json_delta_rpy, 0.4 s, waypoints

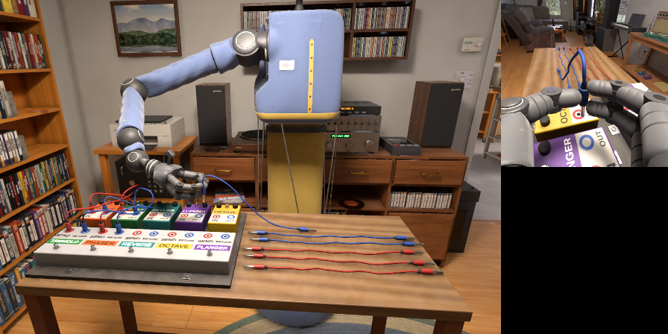R 673 -314 152, 24 93 -26, 97 -25 0, 6, tips 0 -15 159, 15 12 160, -15 13 161. Base. Camera 1542 -36 537, -94 -13 -33, -13 99 -1

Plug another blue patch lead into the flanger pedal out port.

{"arm": {"position": {"x": 4.6, "y": -17.1, "z": -34.6}, "rotation": {"roll": 0.3, "pitch": -0.1, "yaw": -0.8}, "grip": 0.00, "thumb": {"thumb_x": 0.0, "thumb_y": 11.0, "thumb_z": -7.0}, "index": {"index_x": 0.0, "index_y": -7.5, "index_z": -4.0}, "middle": {"middle_x": 0.0, "middle_y": -11.0, "middle_z": -7.0}}, "base": {"forward": 0.0, "left": 0.1, "turn_left": 0.0}}
